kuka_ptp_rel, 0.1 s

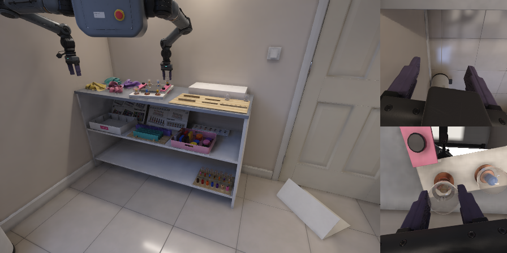R joints 77 25 -106 67 -66 -2 142, 554 -204 910, 0 0 -100, 15 99 0, 46. L joints 83 89 -107 121 -69 -12 87, 301 450 992, 0 0 -100, -53 -85 0, 76. Torso joints 713. Base. Camera -1108 -375 1239, 90 -2 -44, -2 -100 1

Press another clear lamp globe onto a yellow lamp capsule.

R: PTP_REL {A1 -0.61, A2 -0.54, A3 -0.22, A4 -1.19, A5 0.55, A6 0.14, A7 -0.77}
R: GRIP(36.1)
